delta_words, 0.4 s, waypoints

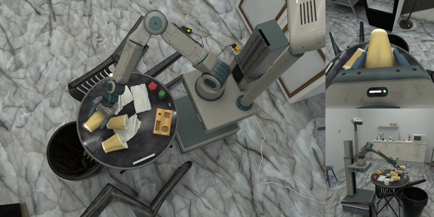R -333 1197 329, -53 64 -57, -74 -2 67, 79. Base. Camera 2058, 1 95 32, 100 -1 0

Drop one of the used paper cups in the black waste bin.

R left 112 down 17 near 91 tipnear 2 cw 12 tipleft 2 close 2 B500500500
